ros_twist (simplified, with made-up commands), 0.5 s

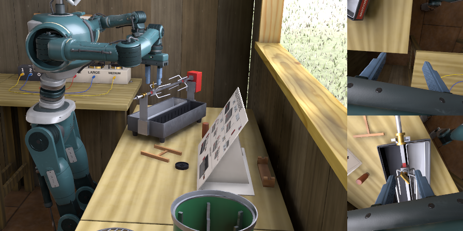R 414 -12 248, -2 -3 -100, -92 40 1, 41. L 303 370 264, 0 0 -100, -99 17 0, 76. Base. Camera 583 -1866 705, -4 95 -31, 100 5 2

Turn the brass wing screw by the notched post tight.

right_twist: {linear: {x: -0.001, y: 0.000, z: -0.001}, angular: {x: 0.00, y: -0.01, z: 0.02}}
right_gripper: {position: 0.001}
left_twist: {linear: {x: 0.000, y: 0.000, z: 0.000}, angular: {x: 0.00, y: 0.00, z: 0.00}}
left_gripper: {position: 0.076}
cmd_vel: {linear: {x: 0.000, y: 0.000}, angular: {z: 0.000}}
